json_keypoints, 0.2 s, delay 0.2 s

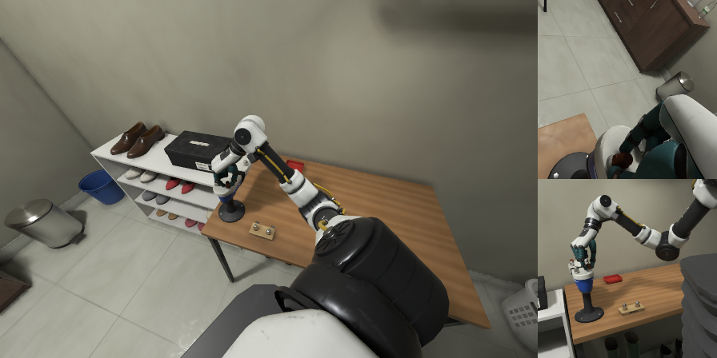R 459 -285 211, 0 0 -100, 51 86 0, 6, tips 18 31 124, 16 61 125, 6 44 66, -9 40 58, -22 40 53. Base. Head -47 45. Camera 55 -65 687, 47 -51 -72, -73 -68 1
{"arm": {"points": [459.2, -285.3, 330.7, 452.8, -296.7, 210.7, 465.9, -274.3, 210.7], "thumb": [17.5, 31.4, 124.1], "index": [15.7, 61.3, 124.9], "middle": [6.4, 43.6, 65.6], "ring": [-9.3, 39.9, 58.0], "little": [-21.6, 39.7, 52.7]}, "base": [0.0, 0.0, 0.000], "head": [-0.819, 0.787]}

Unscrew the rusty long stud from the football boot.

{"arm": {"points": [458.5, -286.8, 331.1, 444.1, -291.9, 211.0, 473.7, -281.0, 211.1], "thumb": [16.7, 28.0, 124.0], "index": [15.7, 65.1, 124.9], "middle": [6.4, 43.6, 67.8], "ring": [-9.2, 39.8, 60.0], "little": [-21.6, 39.4, 55.3]}, "head": [-0.817, 0.787]}
